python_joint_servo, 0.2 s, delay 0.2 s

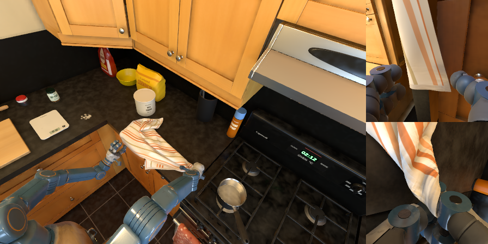R joints -11 71 -20 64 64 8 -73, 752 -96 958, 68 18 -71, 68 18 71, 0, tips 0 4 110, 23 -1 115, -20 -4 113. L joints 72 109 51 55 -103 -69 -7, 568 410 856, 90 4 43, 43 1 -90, 59, tips 0 42 116, 15 -40 117, -15 -40 117. Torso joints 270. Camera 296 -293 1870, 53 41 -74, 67 -74 8
right.servo_j([-0.188, 1.238, -0.350, 1.115, 1.122, 0.138, -1.270])
right.gripper.move(0.000)
right.move_thumb(0.000, 0.004, 0.110)
right.move_index(0.023, -0.001, 0.115)
right.move_middle(-0.020, -0.004, 0.113)
left.servo_j([1.250, 1.907, 0.897, 0.962, -1.801, -1.201, -0.123])
left.gripper.move(0.059)
left.move_thumb(0.000, 0.042, 0.116)
left.move_index(0.015, -0.040, 0.117)
left.move_middle(-0.015, -0.040, 0.117)
torso.move(0.270)

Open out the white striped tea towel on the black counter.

right.move_thumb(0.000, 0.012, 0.103)
right.move_index(0.015, -0.010, 0.108)
right.move_middle(-0.015, -0.011, 0.108)
left.servo_j([1.233, 1.884, 0.914, 0.986, -1.774, -1.169, -0.142])
left.gripper.move(0.060)
left.move_index(0.015, -0.041, 0.117)
